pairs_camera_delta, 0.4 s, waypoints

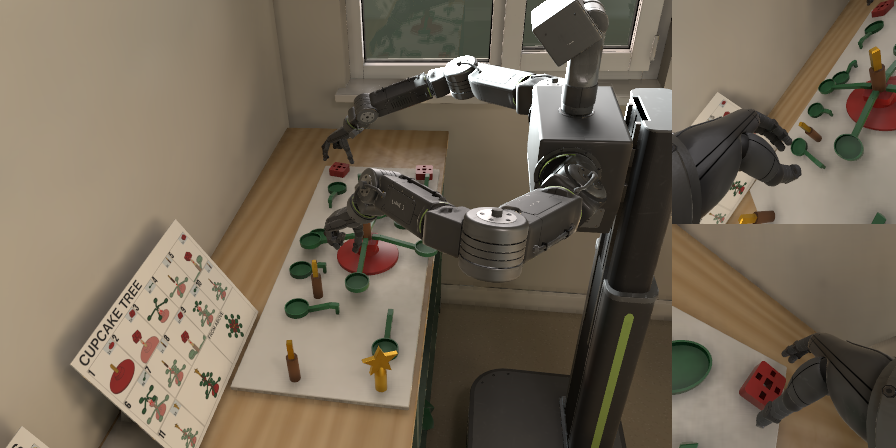R 8 -205 1919, 8 82 57, -90 -19 39, 77, tips 12 -5 105, 20 84 106, 5 84 106, -9 34 55, -18 33 50. L 23 45 1293, 8 82 57, 85 25 -47, 27, tips 13 -20 105, 20 -59 105, 6 -59 105, -9 -33 56, -18 -33 50. Base. Camera 991, -8 -82 -57

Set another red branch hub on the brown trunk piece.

R: position x=+1 y=+19 z=+12 rotation rx=+0.0 ry=+0.0 rz=+0.1 grip=-8 thumb thumb_x=+0 thumb_y=+5 thumb_z=+0 index index_x=+0 index_y=-5 index_z=+0 middle middle_x=+0 middle_y=-6 middle_z=+0 ring ring_x=+0 ring_y=+0 ring_z=+0 little little_x=+0 little_y=+0 little_z=-1 | L: position x=+0 y=+0 z=+0 grip=-1 thumb thumb_x=-1 thumb_y=+0 thumb_z=+0 middle middle_x=+0 middle_y=+0 middle_z=+0 ring ring_x=+0 ring_y=+0 ring_z=-1 little little_x=+0 little_y=+0 little_z=+0 | base forward=+0 left=+0 turn_left=+0.0
